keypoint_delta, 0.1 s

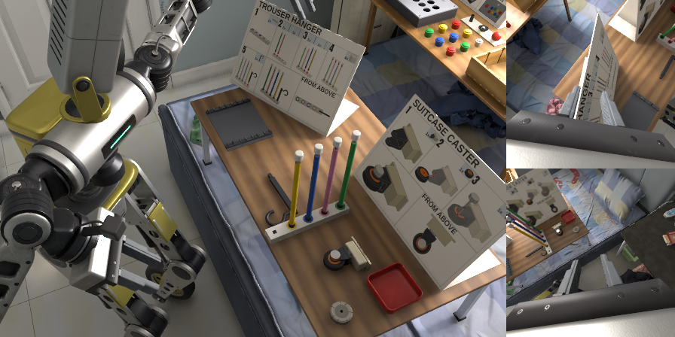R -159 695 383, 64 77 4, 7 -1 -100, 38. L 162 846 1354, 43 86 -27, -66 9 -75, 38. Base. Camera 1455, 0 76 65, 100 0 0

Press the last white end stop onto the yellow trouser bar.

R500500500 L509505509500499500500499500
